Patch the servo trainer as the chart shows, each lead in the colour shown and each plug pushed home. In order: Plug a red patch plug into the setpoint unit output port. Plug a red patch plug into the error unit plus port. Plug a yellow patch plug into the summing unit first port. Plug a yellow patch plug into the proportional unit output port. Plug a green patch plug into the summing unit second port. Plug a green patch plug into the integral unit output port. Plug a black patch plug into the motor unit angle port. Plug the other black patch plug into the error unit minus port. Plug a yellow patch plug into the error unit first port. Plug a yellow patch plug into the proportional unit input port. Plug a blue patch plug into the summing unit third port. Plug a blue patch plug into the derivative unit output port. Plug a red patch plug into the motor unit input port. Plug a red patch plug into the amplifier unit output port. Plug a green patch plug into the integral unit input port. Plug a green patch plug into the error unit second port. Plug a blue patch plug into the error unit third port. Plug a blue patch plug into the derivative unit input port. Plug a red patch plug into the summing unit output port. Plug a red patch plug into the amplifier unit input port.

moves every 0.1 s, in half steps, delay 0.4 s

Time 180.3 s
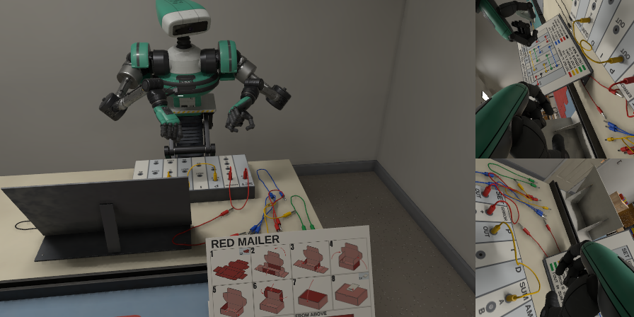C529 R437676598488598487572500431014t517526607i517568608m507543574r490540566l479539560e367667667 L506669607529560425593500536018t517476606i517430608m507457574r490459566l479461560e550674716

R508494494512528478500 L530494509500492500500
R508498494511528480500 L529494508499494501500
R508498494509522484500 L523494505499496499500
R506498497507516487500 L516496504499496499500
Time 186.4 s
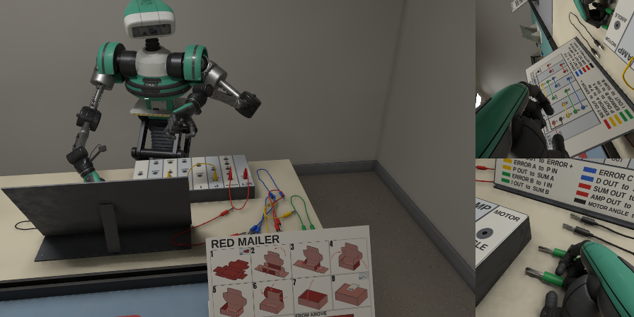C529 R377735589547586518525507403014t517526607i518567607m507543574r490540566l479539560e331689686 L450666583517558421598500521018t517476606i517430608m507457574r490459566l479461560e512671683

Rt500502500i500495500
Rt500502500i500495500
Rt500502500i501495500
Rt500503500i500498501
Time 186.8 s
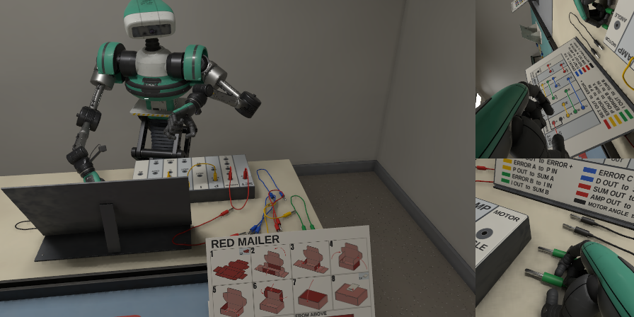C529 R377735589547586518525506403007t517531607i518563608m507543574r490540566l479539560e331689686 L450666583517559421598500521018t517476606i517430608m507457574r490459566l479461560e512671683

Rt500502498i500498499
Rt501509495i501491495m500500498r500500498l500500498
Rt502516491i503485491m500500497r500500497l501500497
Rt502517491i503484491m500500497r500500497
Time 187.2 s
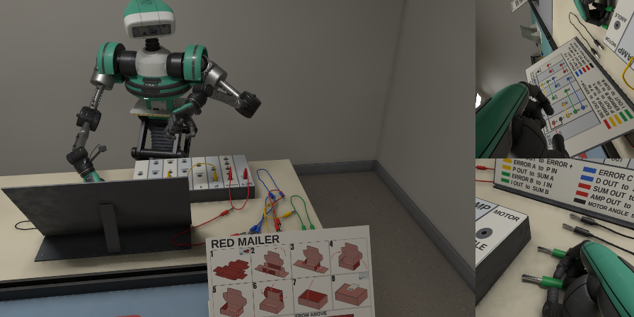C529 R377736589547586518524506403003t517532607i518558608m507543574r490540566l479539560e331689686 L450666583517559421598500521018t517476606i517430608m507457574r490459566l479461560e512671683

Rm500500497r500500497l501501497
Ri503484491m500500497r500500497
Rt502518490m500500497r500500497l500500498
Rm500500497r500500497l500500498
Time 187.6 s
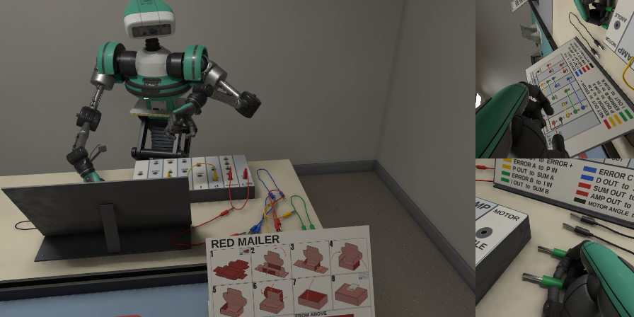C529 R377736589547586518525507403001t518534606i519557607m507543571r490540564l479539557e331689686 L450666583517559421598500521018t517476606i517430608m507457574r490459566l479461560e512671683

hold
Rm500500497r500501497l500501498
hold
R500500500
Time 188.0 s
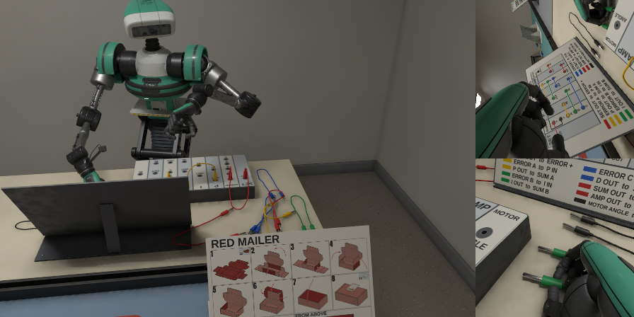C529 R377736589547586518525507403001t518534606i519557607m507543568r490540560l479540554e331689686 L450666583517558421598500521018t517476606i517430608m507457574r490459566l479461560e512671683

R500494500m500501498r499501499l500501499
R501482501499498501500
R501464501492496503500t502513493i503487493r500501499l500501499
R500442503486492509500t501509495i502491495m500501499r500501499l500501499
R499420504485486516500t501508496i502492496
R503402506487480523500t501510495i502491495r500501499
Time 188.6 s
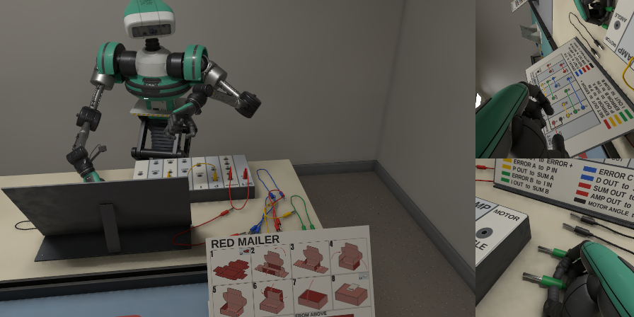C529 R377735589547586518525507403001t518534606i519557607m507544564r490541557l479541552e331689686 L450666583517559421598500521018t517476606i517430608m507457574r490459566l479461560e512671683

R504394507489478526500t501512494i502489494
R505392510489478526500t501514492i502487492
R505390513488478527500t501516491i501486491e481452471
R505390515488478527500t502517490i500485490
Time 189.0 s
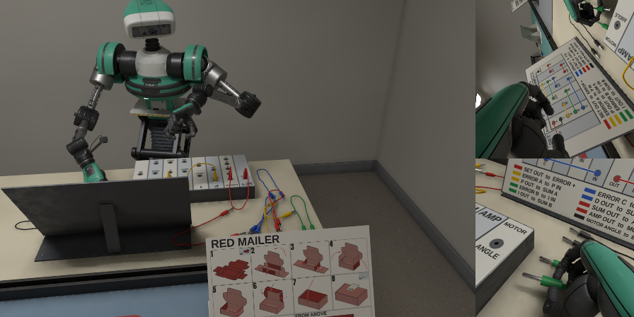C529 R377724589540590513530501405002t518534607i519557608m507545562r490542556l478542551e328688686 L450666583517559421598500521018t517476606i517430608m507457574r490459566l479461560e512671683

R505390515487480526500t503518490i503484490
R506394514485480524500
R506392511485478524500
R506392511485478524500
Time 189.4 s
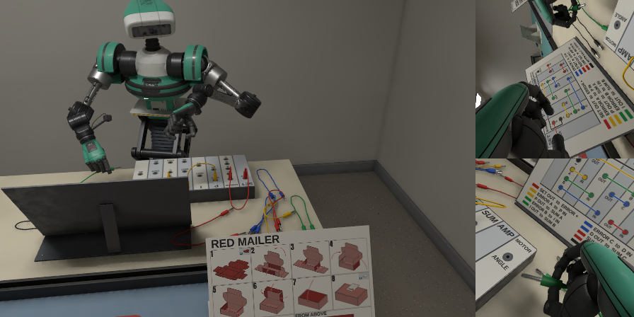C529 R377702591520597509545499410001t517534606i519556608m507545562r490543556l478542551e324680681 L450666583517559421598500521018t517476606i517430608m507457574r490459566l479461560e512671683

R503392511484478523500t502516491i503486491
R503400508482478522500t502511494i502490494
R502410504481480520500t501508496i501493496
R500428503481480520500
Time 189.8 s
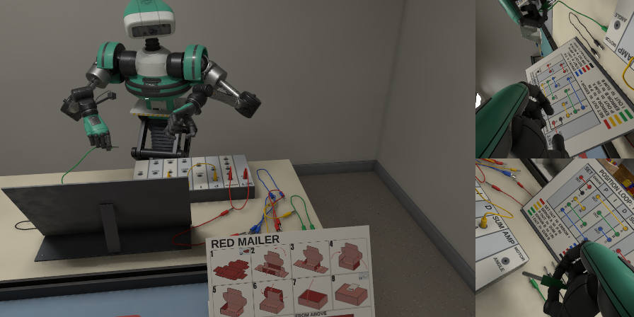C529 R377676593499600499559500420001t518534606i519556608m507545562r490543556l478542551e323667673 L450666583517559421598500521018t517476606i517430608m507457574r490459566l479461560e512671683

R500444503481480520500
R501454501479480519500
R501456501479480516500
R501456501478480515500 L492500506500504500500
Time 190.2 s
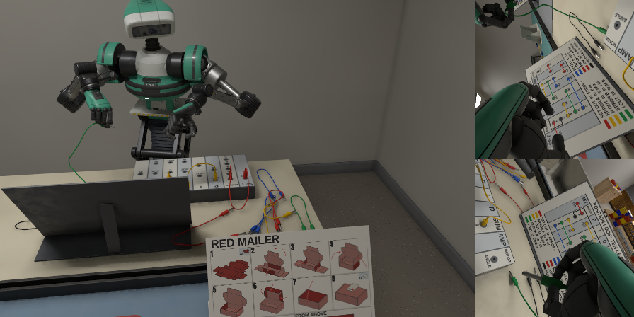C529 R377655594484597484571499430002t518534606i518557608m507545562r490543556l478542551e323656669 L450666583517558421598500521018t517476606i517430608m507457574r490459566l479461560e512671683

R499458501478480515500 L475504515499510501500
R499458501476480516500 L453510527497518500500
R501458501476480513500 L430514536496526502500
R501458501475482512500 L421516540496532502500
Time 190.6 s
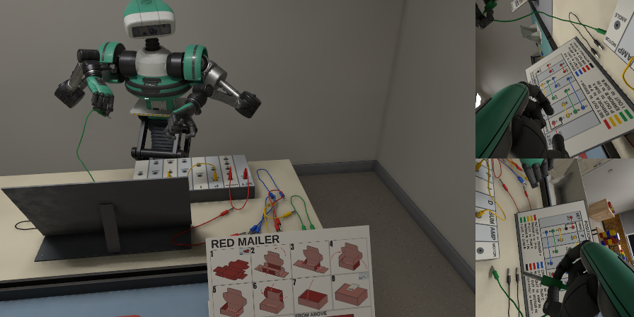C529 R377646594476592469580500440002t518534606i518557608m507545562r490543556l478542551e323652668 L450666583517559421598500521018t517476606i517430608m507457574r490459566l479461560e512671683

R499456501475482512500 L418518541494534503500
R494452503479482511500 L419518539494534503500
R487446505482484508500 L422516536496536502500
R479440508483486506500 L423516532496536502500
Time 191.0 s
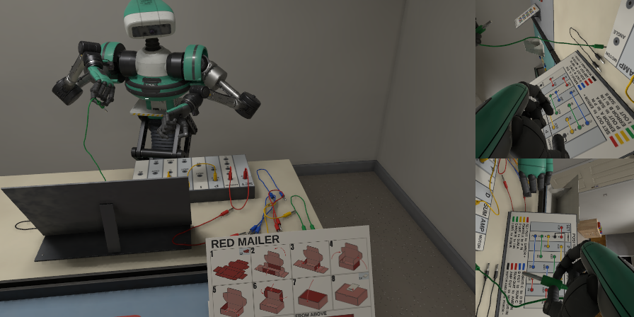C529 R377637593473582450588500452002t518534606i518557608m507545562r490543556l478542551e321649668 L440668588507557418600501509018t517476606i517430608m507457574r490459566l479461560e512672684

R476438511485488505500 L426518529494534503500
R473442511485490505500 L429518526494534503500
R473448511485490505500 L430516522494536503500
R473454511486490503500 L433516519496536502500
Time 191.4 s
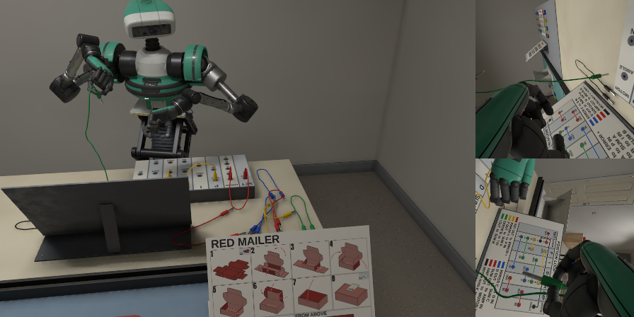C529 R375625593475569433594500465002t518534606i518557608m507545562r490543556l478542551e317646669 L420672597483554417598502481018t517476606i517430608m507457574r490459566l479461560e507677682

R473460511487490505500 L435516516496534502500
R472466509487490505500 L438516513496534502500
R473472511486490503500 L441516510494534503500
R479480508487492502500 L455512507496528502500
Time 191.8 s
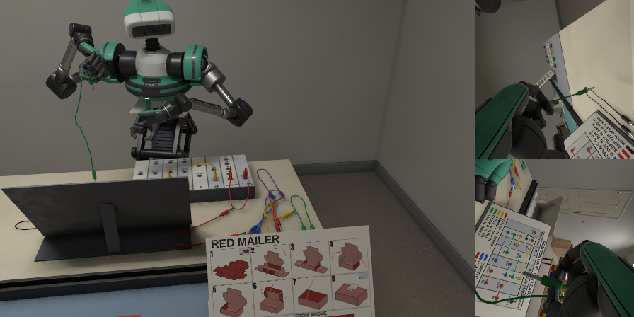C529 R371614594478561424596500472002t518534606i518557608m507545562r490543556l478542551e315643671 L406675601464550421591502459018t517476606i517430608m507457574r490459566l479461560e502679679

L477506503499514501500
R499498501
hold
hold
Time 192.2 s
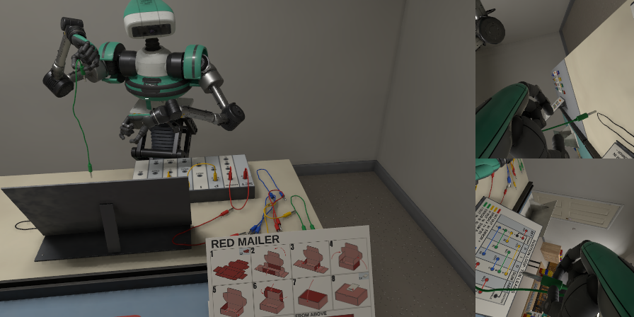C529 R365606596482553417598500479002t518534606i518557608m507545562r490543556l478542551e311642673 L392678604445547431578501438018t517476606i517430608m507457574r490459566l479461560e493682674

hold
hold
hold
R500498500
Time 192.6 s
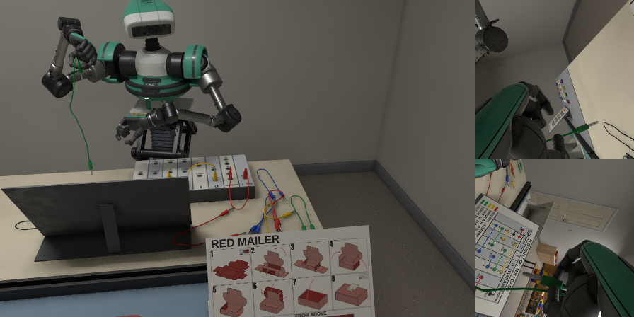C529 R364605597483551415598500481002t518534606i518557608m507545562r490543556l478542551e310643673 L389679605440546435574502433018t517476606i517430608m507457574r490459566l479461560e490683672

hold
R494496503497498500500 L487502502497508500500
R483492506492494503500 L466510501496520502500
R478492509489492503500i502492495 L456514500496526502500
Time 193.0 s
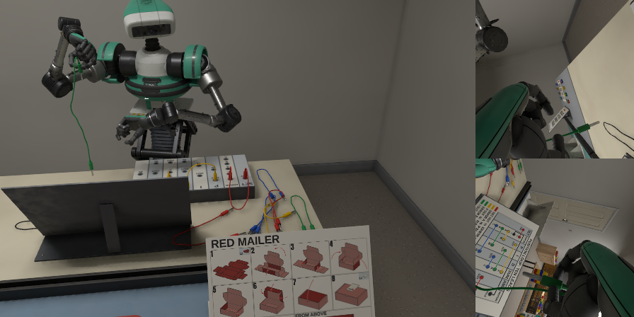C529 R364605597483551416598500481002t518534606i518557608m507545562r490543556l478542551e310643673 L389679605440546435574502433018t517476606i517430608m507457574r490459566l479461560e490683672

R479494508490492502500 L462512500497524500500
R487496505494494500500 L476506502499516501500
hold
R501498501 L500500500500502500500
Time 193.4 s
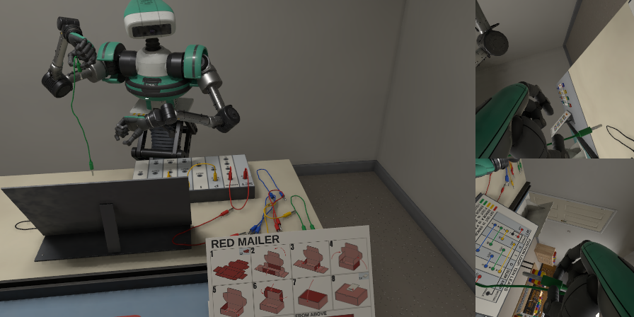C529 R363604597485548414598500482002t518534606i518557608m507545562r490543556l478542551e308644674 L386680605436545438570501428018t517476606i517430608m507457574r490459566l479461560e487683671

hold
L500498500
hold
hold
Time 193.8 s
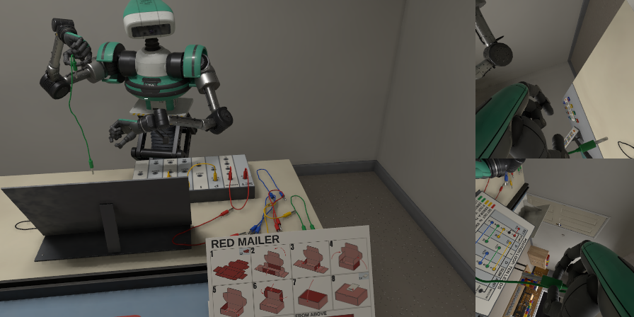C529 R360603598488544411599500487002t518534606i519557607m507545562r490543556l478542551e306646676 L380682605428544446560500420018t517476606i517430608m507457574r490459566l479461560e481684668

hold
hold
hold
hold
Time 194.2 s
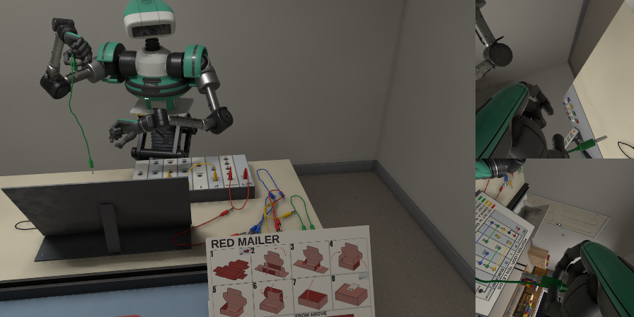C529 R360603598488544411599500487002t518534606i519557607m507545562r490543556l478542551e306646676 L380682605428544446560500420018t517476606i517430608m507457574r490459566l479461560e481683668

hold
hold
hold
hold
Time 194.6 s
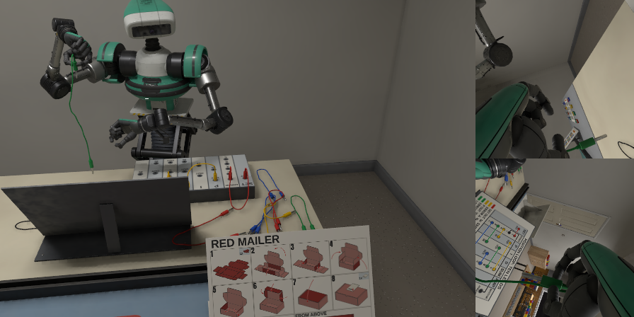C529 R360603598488544411599500487002t518534606i519557607m507545562r490543556l478542551e306646676 L380682605428544446560500420018t517476606i517430608m507457574r490459566l479461560e481683668

hold
hold
hold
hold
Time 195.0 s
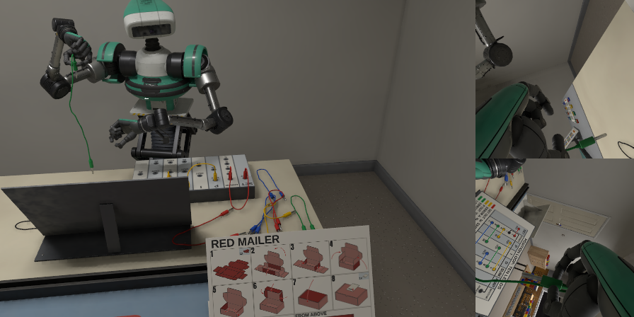C529 R360603598488544411599500487002t518534606i519557607m507545562r490543556l478542551e306645676 L380682605428544446560500420018t517476606i517430608m507457574r490459566l479461560e481683668

hold
hold
L494500497500492500500t499504500i499496500
L487500493500484500500t499507500i499494500
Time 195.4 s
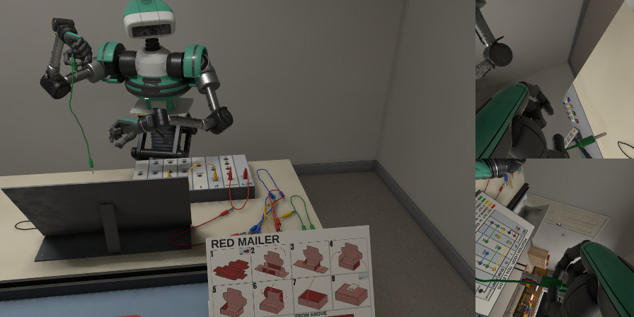C529 R360603598488544411599500487002t518534606i519557607m507545562r490543556l478542551e306646676 L380682605428544446560500420018t517476606i517430608m507457574r490459566l479461560e481683668

L481498488501476499500
L476498485501472499500
L473498482500468500500t500501500
L473496482500466500500
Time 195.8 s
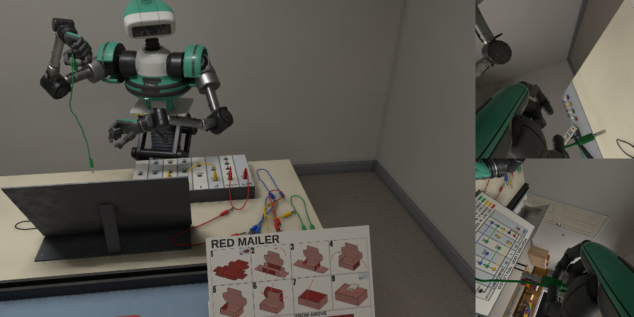C529 R360603598488544411599500487002t518534606i519557607m507545562r490543556l478542551e306645676 L379682605430544443563500422021t517478606i517428608m507457574r490459566l479461560e481684668

L473496482501466501500
L473496482501466501500
L473498482500466500500
L473498482500468500500
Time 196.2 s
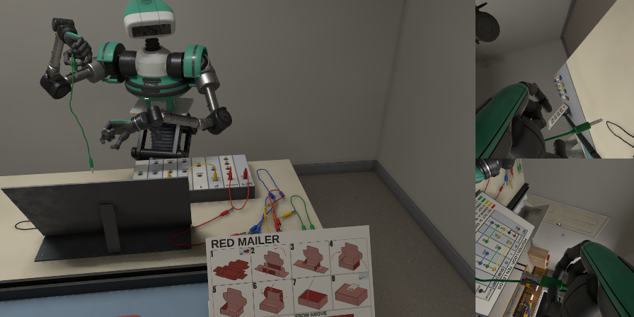C529 R360603598488544411599500487002t518534606i519557607m507545562r490543556l478542551e306645676 L374681600446545429580500440027t516483606i516424608m507457574r490459566l479461560e479684667

L477498487500474500500
L484500491500480500500
L493500496
L499500499500496500500
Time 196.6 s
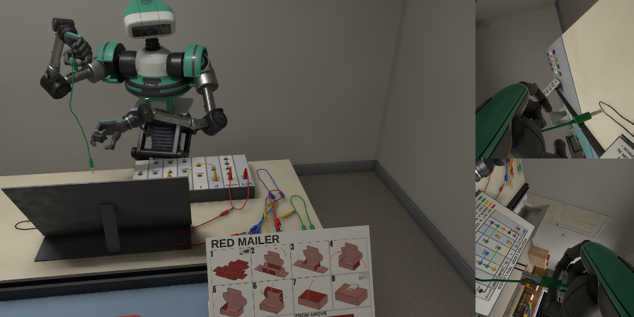C529 R360603598488544411599500487002t518534606i519557607m507545562r490543556l478542551e306645676 L369681595464545418592501461027t516483606i516424608m507457574r490459566l479461560e473685667

hold
hold
L497508497t500497500i500503500
L494518495499500499500t500498500
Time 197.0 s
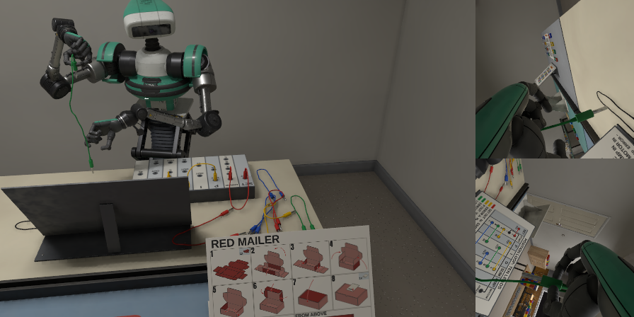C529 R360603598488544411599500487002t518534606i519557607m507545562r490543556l478542551e306645676 L367681594472545415595501469027t516483606i516424608m507457574r490459566l479461560e469687667

L490528490500500497500t500492499i501508498m500500498r500500498l500499498
L487536488500500497500t500498500i500501500m500499500r500501500l500499500
L487540485500500497500t501495499i501506498m500500499r500500499l500500499
L487540488498500496500t500502501i499498501m500500501r500500501l500501501
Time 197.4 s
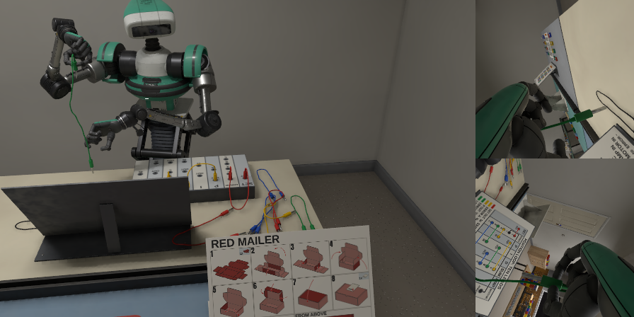C529 R360603598488544411599500487002t518534606i519557607m507545562r490543556l478542551e306645676 L366682593472545415595501469025t516481606i516425608m507457574r490459566l479461560e468687667

L488530489t501500500i500501500
L493522493t500502500i499497501
L496510496t500501500
hold
